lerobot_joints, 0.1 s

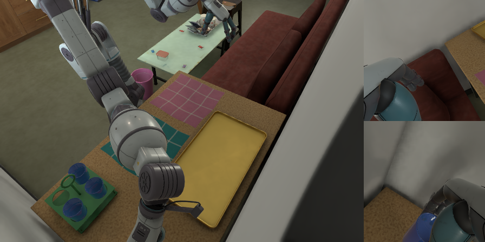R joints 59 15 30 58 -43 -83 61, 751 -711 97, 1 0 -100, -11 -99 0, 49, tips 22 21 153, 30 91 155, 5 90 154. L joints 22 28 -7 134 20 -97 24, 551 241 197, 0 0 -100, -100 0 0, 119, tips 21 14 152, 30 -130 154, 6 -130 154. Torso joints 525. Base. Camera 898 -771 811, -31 56 -77, 89 46 -2
{"right_j1.pos": 59.2, "right_j2.pos": 14.8, "right_j3.pos": 30.3, "right_j4.pos": 58.0, "right_j5.pos": -42.9, "right_j6.pos": -83.2, "right_j7.pos": 60.9, "right_grip.pos": 41, "right_thumb_x.pos": 21.5, "right_thumb_y.pos": 21.3, "right_thumb_z.pos": 153.4, "right_index_x.pos": 30.0, "right_index_y.pos": 90.8, "right_index_z.pos": 154.6, "right_middle_x.pos": 5.4, "right_middle_y.pos": 89.6, "right_middle_z.pos": 154.4, "left_j1.pos": 22.4, "left_j2.pos": 28.2, "left_j3.pos": -7.5, "left_j4.pos": 133.6, "left_j5.pos": 19.8, "left_j6.pos": -96.6, "left_j7.pos": 24.3, "left_grip.pos": 100, "left_thumb_x.pos": 21.4, "left_thumb_y.pos": 13.5, "left_thumb_z.pos": 151.9, "left_index_x.pos": 30.0, "left_index_y.pos": -129.6, "left_index_z.pos": 153.6, "left_middle_x.pos": 5.8, "left_middle_y.pos": -130.1, "left_middle_z.pos": 154.5, "t1.pos": 525.3, "forward.pos": 0.0, "left.pos": 0.0, "turn_left.pos": 0.0}

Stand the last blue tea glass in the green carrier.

{"right_j1.pos": 55.1, "right_j2.pos": 14.1, "right_j3.pos": 31.1, "right_j4.pos": 70.2, "right_j5.pos": -39.2, "right_j6.pos": -86.6, "right_j7.pos": 50.6, "right_grip.pos": 29, "right_thumb_x.pos": 22.5, "right_thumb_y.pos": 32.9, "right_thumb_z.pos": 151.4, "right_index_x.pos": 29.8, "right_index_y.pos": 82.6, "right_index_z.pos": 153.3, "right_middle_x.pos": 5.5, "right_middle_y.pos": 85.4, "right_middle_z.pos": 153.3, "left_j1.pos": 22.3, "left_j2.pos": 28.2, "left_j3.pos": -7.5, "left_j4.pos": 133.6, "left_j5.pos": 19.8, "left_j6.pos": -96.6, "left_j7.pos": 24.4, "left_grip.pos": 100, "left_thumb_x.pos": 21.4, "left_thumb_y.pos": 13.5, "left_thumb_z.pos": 151.9, "left_index_x.pos": 30.0, "left_index_y.pos": -129.6, "left_index_z.pos": 153.6, "left_middle_x.pos": 5.8, "left_middle_y.pos": -130.1, "left_middle_z.pos": 154.5, "t1.pos": 525.3, "forward.pos": 0.1, "left.pos": -0.1, "turn_left.pos": 0.0}
